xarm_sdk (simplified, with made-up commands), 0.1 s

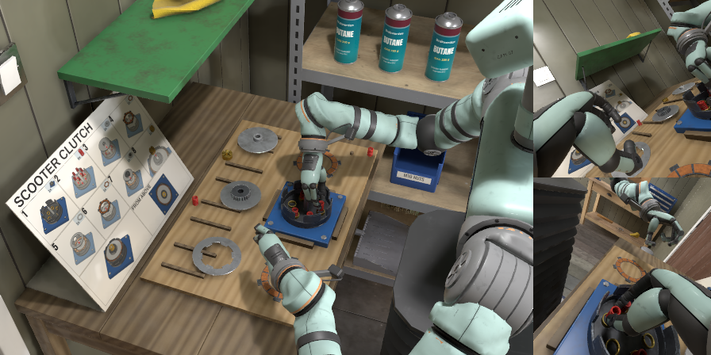R 379 -151 69, -30 8 -95, 12 99 4, 3, tips 13 27 104, 13 49 106, 6 37 54. L 430 51 115, 36 -54 -76, -71 36 -60, 19, tips 14 -18 90, 14 -62 91, 5 -37 63. Base. Camera 155 795 1043, 26 -69 -68, -94 -35 0
right.set_servo_cartesian([379.3, -150.5, 68.8, 177.4, -18.1, 174.1])
right.set_gripper_position(36)
right.move_thumb(12.8, 26.8, 104.5)
right.move_index(13.2, 48.7, 105.6)
right.move_middle(5.6, 37.0, 53.7)
left.set_servo_cartesian([430.0, 51.1, 115.4, -141.7, -14.9, -128.2])
left.set_gripper_position(199)
left.move_thumb(13.7, -17.7, 90.4)
left.move_index(13.9, -61.6, 91.2)
left.move_middle(5.3, -36.9, 62.6)
base.move(0.0, 0.0, 0.0)

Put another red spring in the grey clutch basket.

right.set_servo_cartesian([379.2, -149.8, 62.0, 177.9, -18.0, 174.0])
right.set_gripper_position(1)
right.move_thumb(13.3, 30.8, 103.0)
right.move_index(13.7, 44.7, 104.1)
right.move_middle(5.6, 37.0, 53.5)
left.set_servo_cartesian([430.0, 51.0, 115.4, -141.7, -14.9, -128.2])
left.set_gripper_position(206)
left.move_thumb(13.7, -16.9, 90.2)
left.move_index(14.1, -61.7, 90.9)
left.move_middle(4.5, -36.9, 62.2)
base.move(0.0, -0.1, 0.0)
